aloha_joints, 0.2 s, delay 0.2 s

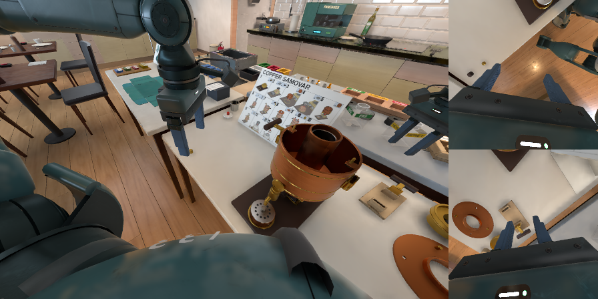R joints 102 40 -98 59 -77 95 -99, 576 -322 220, -4 7 -100, 88 47 0, 40. L joints 143 52 -121 126 123 -84 -18, 330 200 282, 0 -1 -100, -99 -15 0, 90. Torso joints 316. Base. Head 22 45. Camera 105 30 506, 66 26 -70, 37 -93 0
[2.497, 0.900, -2.107, 2.191, 2.149, -1.467, -0.313, 0.82, 1.787, 0.700, -1.717, 1.036, -1.349, 1.661, -1.727, 0.36, 0.316, 0.000, 0.000, 0.000, 0.381, 0.780]

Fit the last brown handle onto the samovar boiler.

[2.499, 0.900, -2.106, 2.190, 2.150, -1.469, -0.314, 0.82, 1.690, 0.747, -1.772, 0.884, -1.409, 1.545, -2.215, 0.37, 0.315, 0.000, 0.000, 0.000, 0.381, 0.780]
